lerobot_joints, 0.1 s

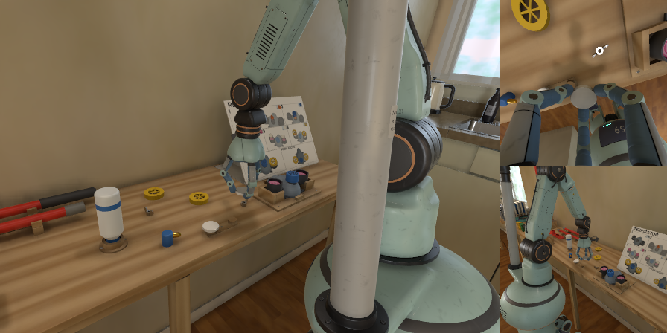R joints -8 10 137 -2 25 149, 300 49 91, 0 1 -100, -75 -66 0, 36, tips 0 -26 146, 23 13 146, -23 13 146. Torso joints 254. Base. Camera -208 497 438, 68 -62 -38, -65 -76 8
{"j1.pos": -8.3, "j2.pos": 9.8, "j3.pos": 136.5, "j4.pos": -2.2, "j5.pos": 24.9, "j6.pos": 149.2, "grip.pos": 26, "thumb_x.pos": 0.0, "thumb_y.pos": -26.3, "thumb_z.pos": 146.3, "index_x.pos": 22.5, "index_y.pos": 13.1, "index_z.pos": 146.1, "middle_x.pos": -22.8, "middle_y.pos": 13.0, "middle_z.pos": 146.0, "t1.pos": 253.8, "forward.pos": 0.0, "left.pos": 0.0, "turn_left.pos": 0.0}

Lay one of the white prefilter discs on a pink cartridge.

{"j1.pos": 0.4, "j2.pos": 7.5, "j3.pos": 135.3, "j4.pos": 0.3, "j5.pos": 28.6, "j6.pos": 138.3, "grip.pos": 15, "thumb_x.pos": 0.0, "thumb_y.pos": -21.4, "thumb_z.pos": 144.8, "index_x.pos": 14.9, "index_y.pos": 9.0, "index_z.pos": 143.5, "middle_x.pos": -15.7, "middle_y.pos": 8.9, "middle_z.pos": 143.3, "t1.pos": 253.7, "forward.pos": -0.1, "left.pos": 0.0, "turn_left.pos": 0.0}
